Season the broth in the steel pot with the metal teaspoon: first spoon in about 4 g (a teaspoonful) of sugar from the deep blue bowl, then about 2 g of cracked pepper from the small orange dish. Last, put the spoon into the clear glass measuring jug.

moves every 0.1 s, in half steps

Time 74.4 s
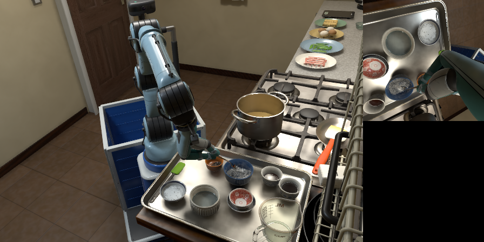C534 R515656425574562526434575509000t518547648i520560649m508553574r488551567l474549561e465589516

hold
hold
hold
hold
hold
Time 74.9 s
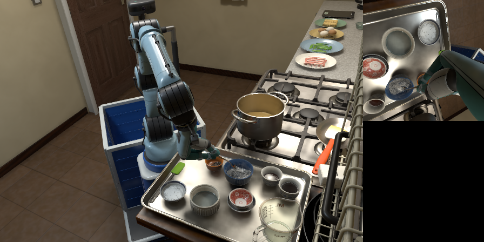C534 R515656425574562526434575509000t518547648i520560649m508553574r488551567l474549561e465589516

hold
hold
hold
R504494500500500506500
R509490501503500512500
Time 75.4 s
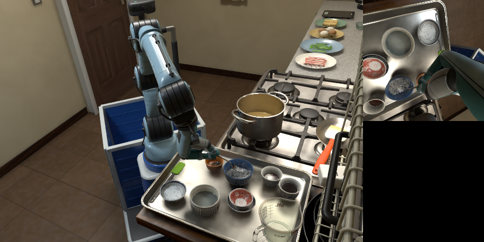C534 R516656425573563526433573509000t518547648i520560649m508553574r488551567l474549561e465589516

R514484498503500518500
R514486498503500518500
R504496498501500502500
R488512503497500482500
R476526504494500466500
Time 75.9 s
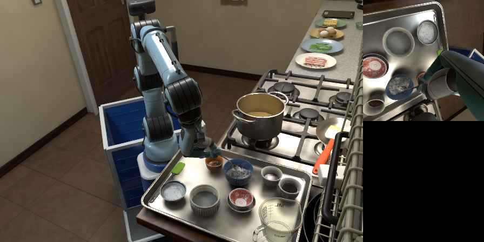C534 R516655425572564527431572509000t518547648i520560649m508553574r488551567l474549561e466589515

R469532504493500457500
R469536504494500453500
R474538504494500453500
R477538503494500453500
R484532502494500455500
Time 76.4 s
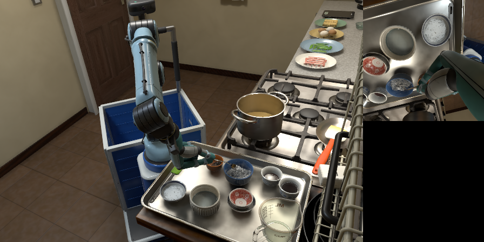C534 R512661426589539525459591506000t518547648i520560649m508553574r488551567l474549561e462590520

R491512499495500461500
R500490500495500467500
R506478498497502477500
R506478500498500484500
hold
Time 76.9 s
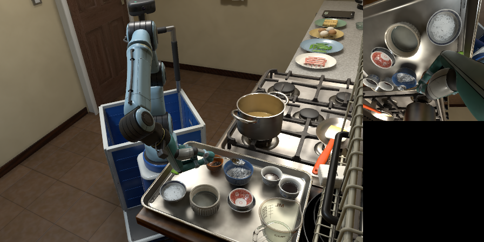C534 R512659426595522524477597503000t518547648i520560649m508553574r488551567l474549561e461591521

R503492501
hold
hold
hold
hold
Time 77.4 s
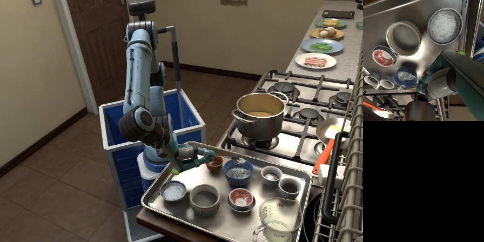C534 R512658426595521524478597503000t518547648i520560649m508553574r488551567l474549561e461591521

hold
hold
hold
hold
hold
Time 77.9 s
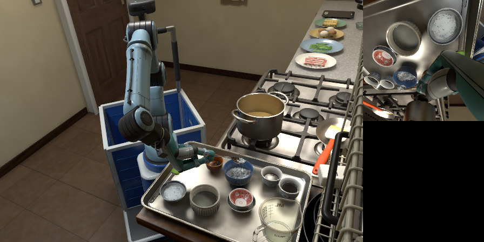C534 R512658426595521524478597503000t518547648i520560649m508553574r488551567l474549561e461591521

hold
hold
hold
hold
hold
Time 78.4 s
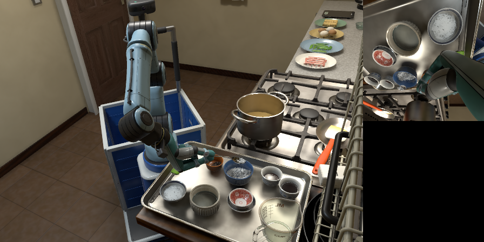C534 R512658426595521524478597503000t518547648i520560649m508553574r488551567l474549561e461591521

hold
hold
hold
hold
hold
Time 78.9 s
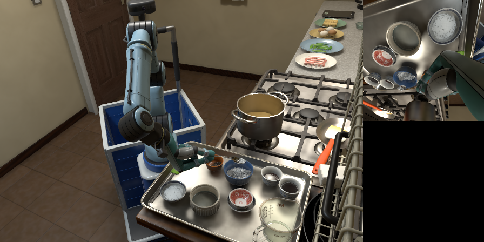C534 R512658426595521524478597503000t518547648i520560649m508553574r488551567l474549561e461591521

hold
hold
R500498500
R502490504
R505480511500498500500
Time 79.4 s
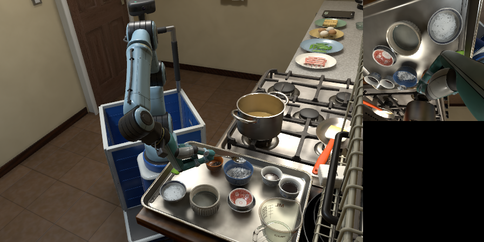C534 R513658426595521524478597503000t518547648i520560649m508553574r488551567l474549561e461591521

R511460521500494500500
R517442530499490503500
R522422538499486503500
R525414544500486504500e500496532
R529410549502484504500
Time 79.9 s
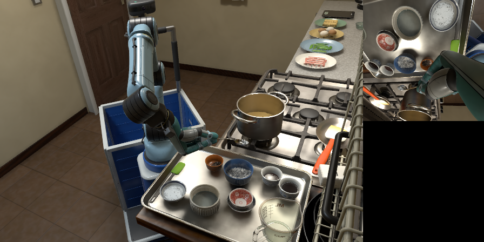C534 R516644433592523531476597501000t518547648i520560649m508553574r488551567l474549561e461589526

R530410552501484502500
R535420559501482502500
R540434566500482504500
R548454573500482504500
R552470578500482506500
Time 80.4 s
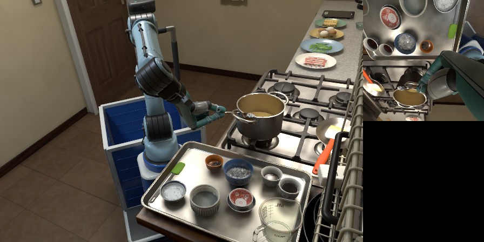C534 R524631447587526542473596498000t518547648i520560649m508553574r488551567l474549561e460588533

R554484584500482506500
R554490584500482506500
R552494580496482506500
R549494571492480506500
R539492547482478508500
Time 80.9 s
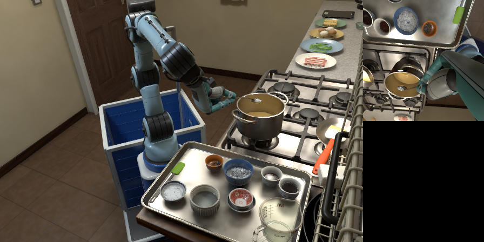C534 R535629463580531552469595491000t518547648i520560649m508553574r488551567l474549561e458588541

R527492523473476507500
R519490505466474506500
R514490498463474504500
R514490497461474505500
R514488497459474506500
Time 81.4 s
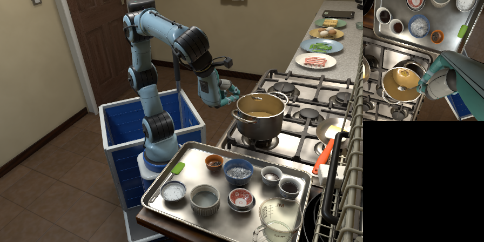C534 R538628465569546556468589466000t518547648i520560649m508553574r488551567l474549561e456588543

R514488498458476504500
R515488500458476504500
R514488503461476505500
R515488505461474505500
R516488507459474506500
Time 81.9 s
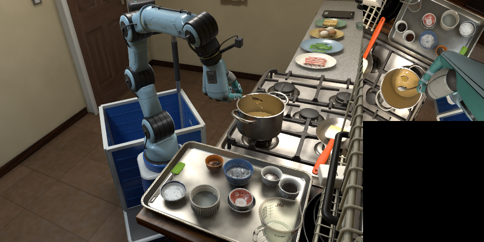C534 R540627465556565551475572435000t518547648i520560649m508553574r488551567l474549561e452588545

R516488507458476504500
R515490509458476504500
R513490512460476503500
R514490514461474505500
R514492514461474505500
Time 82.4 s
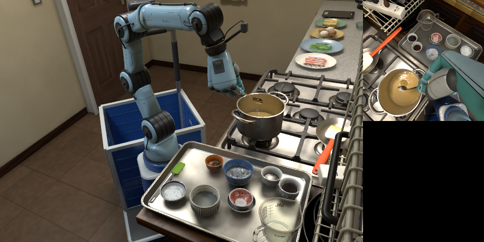C534 R543625466545580539487549414000t518547648i520560649m508553574r488551567l474549561e446589549

R515492515459474506500
R516492517458476504500
R514494518458476504500
R514494518460476503500
R511496517467478503500
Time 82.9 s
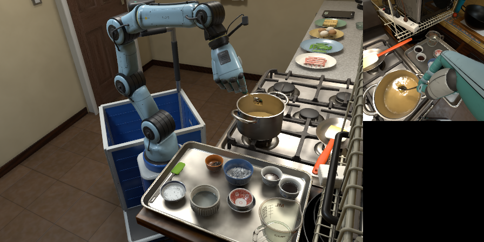C534 R546624469536591522502523403000t518547648i520560649m508553574r488551567l474549561e438591552

R509496516473482503500
hold
hold
hold
hold
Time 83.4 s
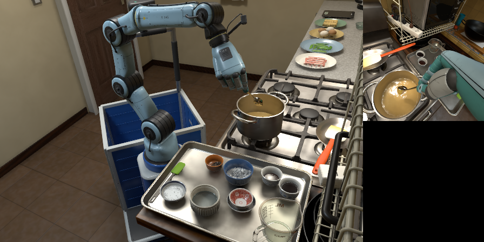C534 R546624470534593515508513401000t518547648i520560649m508553574r488551567l474549561e434593552

hold
hold
hold
hold
hold
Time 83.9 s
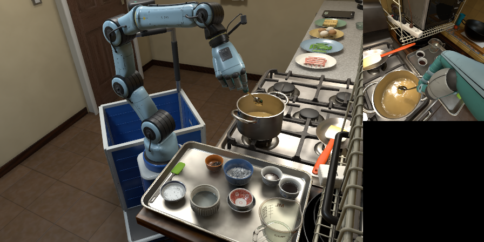C534 R546624470534593515508514401000t518547648i520560649m508553574r488551567l474549561e434593552

hold
hold
hold
hold
hold
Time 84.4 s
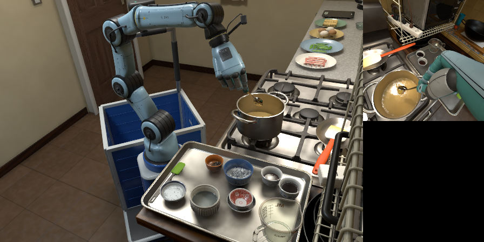C534 R546624470534593516508514401000t518547648i520560649m508553574r488551567l474549561e434593552

hold
hold
hold
hold
hold
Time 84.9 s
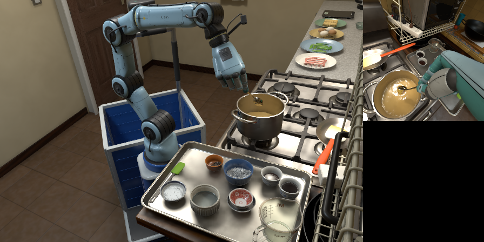C534 R546624470534593516508514401000t518547648i520560649m508553574r488551567l474549561e434593552

hold
R495494498503504501500
R486488493507510501500
R475478487516518502500
R464468480524526501500
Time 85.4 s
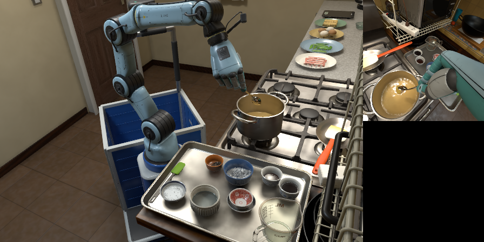C534 R544622469535592518502519402000t518547648i520560649m508553574r488551567l474549561e435592552

R458466476529532501500
R453472476529536501500
R451482477529540501500
R452490479527542502500
R452498479526542500500
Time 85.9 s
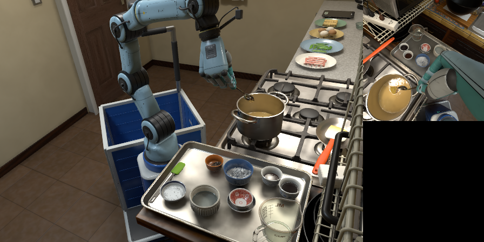C534 R534617464541587526476538411000t518547648i520560649m508553574r488551567l474549561e441589552

R453502480524542501500
R453504480524542501500
R456504482524542501500
R456506482526542500500
R456504483525542498500
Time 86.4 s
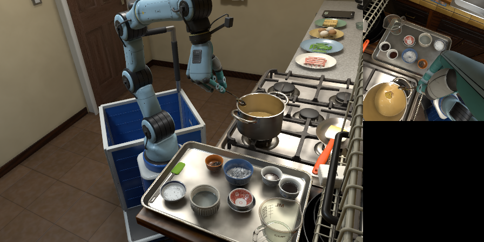C534 R526618461550582528452552430000t518547648i520560649m508553574r488551567l474549561e446588552

R456504483523542499500
R459502484523542499500
R461504484524542501500
R461508484524542501500
R460516482525542503500
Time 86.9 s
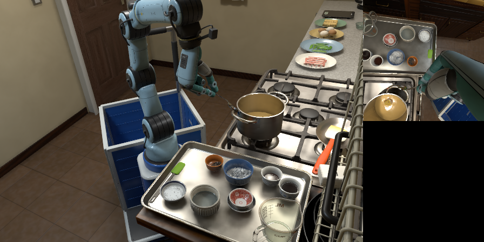C534 R517619457558577525435563457000t518547648i520560649m508553574r488551567l474549561e450587551

R459528480525542503500
R460544476526542505500
R456558473525542507500
R457570468525542509500
R456576466525542509500
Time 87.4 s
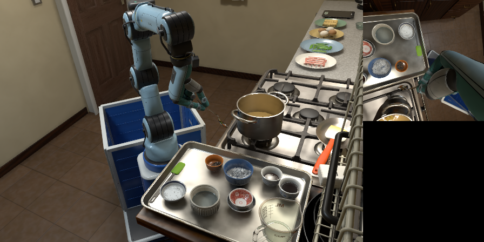C534 R509629451562576520425565490000t518547648i520560649m508553574r488551567l474549561e455587547

R458578466525540509500
R458578466525540509500e521508457
R463574468524538510500
R470568469521532509500
R482558477515524511500
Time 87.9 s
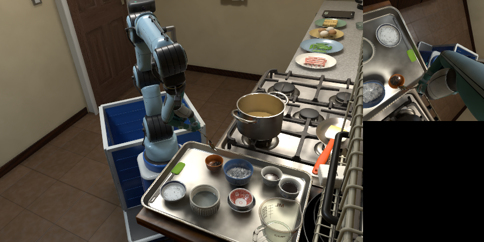C534 R502644444563576516422560521000t518547648i520560649m508553574r488551567l474549561e459588538

R491550484512514513500
R501544491508508514500
R504544494506504515500
R503540497501502508500
R498538501497500499500
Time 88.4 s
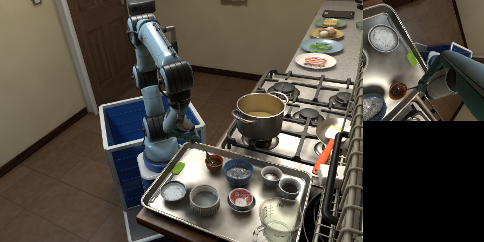C534 R501654443557580517419552528000t518547648i520560649m508553574r488551567l474549561e461588532

R493536503494500485500
R489534505492500475500
R488532503490500470500
R491530504488500466500
R493526503488500466500
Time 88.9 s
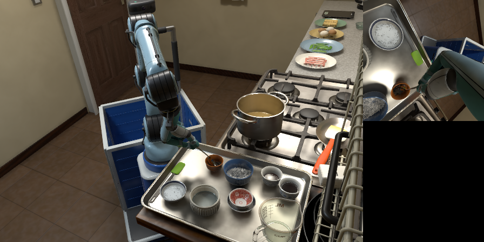C534 R500660443571569512430568524000t518547648i520560649m508553574r488551567l474549561e459589538

R493526503489500468500
R488530503488500466500
R485532506487500462500
R483532505485502459500
R483528505485502459500
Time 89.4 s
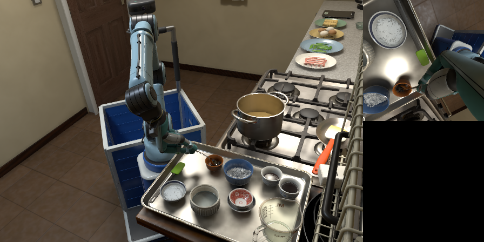C534 R498665444587549507451585517000t518547648i520560649m508553574r488551567l474549561e460592545

R484520504487502462500
R487514505489500468500
R489506505489500472500
R489500505490500476500
R489490505491500478500
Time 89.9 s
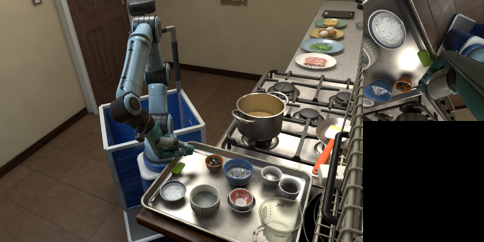C534 R496666444596529504471595510000t518547648i520560649m508553574r488551567l474549561e462594548

R487484505494500481500
R489480505496500484500
R490480502497500488500
R494484502
R496492502498500496500
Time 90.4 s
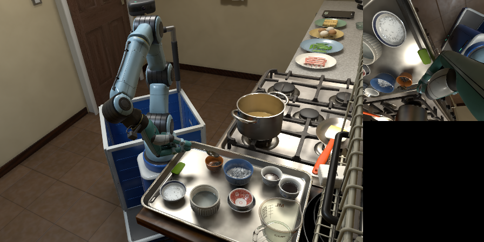C534 R494663445598520503479598507000t518547648i520560649m508553574r488551567l474549561e463594549

hold
hold
hold
hold
hold
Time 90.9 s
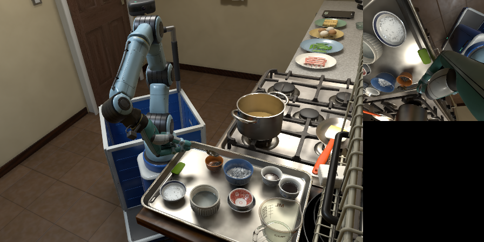C534 R494662445598520503480598507000t518547648i520560649m508553574r488551567l474549561e463594549

hold
hold
hold
hold
hold
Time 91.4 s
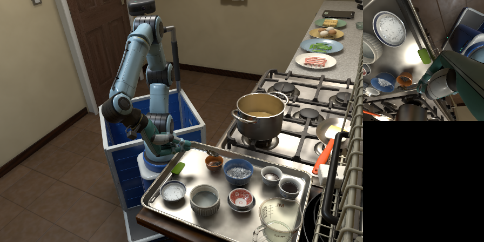C534 R494662445598520503480598507000t518547648i520560649m508553574r488551567l474549561e463594549

hold
hold
hold
hold
hold
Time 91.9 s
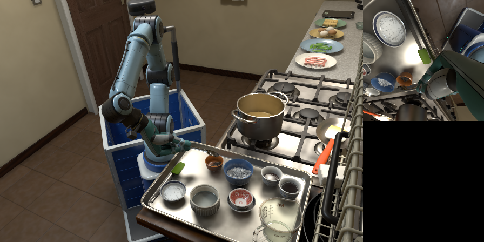C534 R494662445598520503480598507000t518547648i520560649m508553574r488551567l474549561e463594549

hold
hold
hold
hold
hold
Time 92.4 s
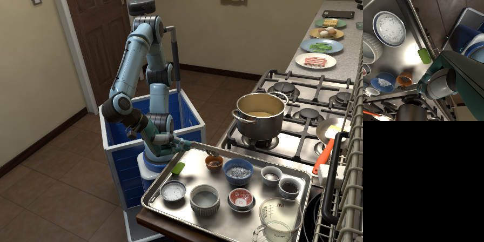C534 R494662445598520503480598507000t518547648i520560649m508553574r488551567l474549561e463594549

hold
R503490501500498500500
R508478503500494500500
R518456508501490502500
R527436513501486502500
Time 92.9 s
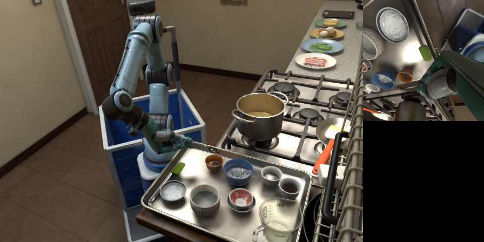C534 R496658446598520506479598507000t518547648i520560649m508553574r488551567l474549561e463593549

R535418516501482502500
R540406518501478502500
R544402518501476502500
R547400520501474502500
R555408523501474502500
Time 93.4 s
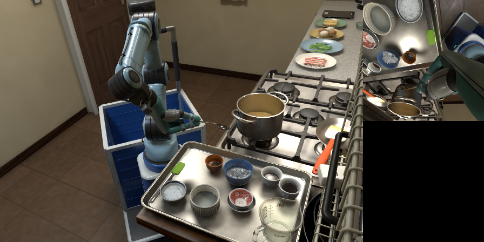C534 R505639450595523521476597503000t518547648i520560649m508553574r488551567l474549561e461591550

R563420528500472504500
R575442534500472504500e485498491
R584462541500472504500
R590480545500474504500
R593488546500474504500
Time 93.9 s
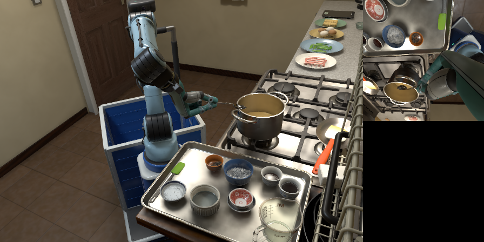C534 R520630459588527539472596498000t518547648i520560649m508553574r488551567l474549561e458590548

R593494546500474504500
R588496541498474505500
R572496529487472505500
R552494515476472505500
R534490503466472506500
